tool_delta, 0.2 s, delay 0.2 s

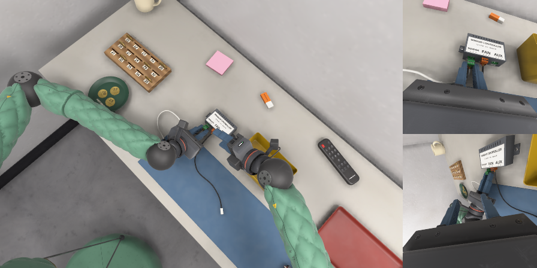R 53 853 265, -61 50 62, 35 87 -36, 50. L -3 992 338, 58 57 58, 70 0 -71, 14. Camera 1012, -1 95 31, 100 1 0

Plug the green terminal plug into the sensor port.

R500501500 L501501502500500500486
